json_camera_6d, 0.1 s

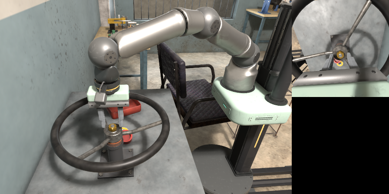R -104 79 619, 0 84 54, -100 4 -6, 42. Base. Camera 589, 0 -84 -54
{"arm": {"position": [-0.104, 0.079, 0.619], "rotation": [0.070, 0.539, -0.840, -0.998, 0.038, -0.059], "gripper": 0.042}, "base": [0.000, 0.000, 0.000]}

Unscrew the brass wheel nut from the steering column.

{"arm": {"position": [-0.104, 0.085, 0.623], "rotation": [0.069, 0.538, -0.840, -0.998, 0.037, -0.058], "gripper": 0.042}, "base": [0.000, 0.000, 0.000]}
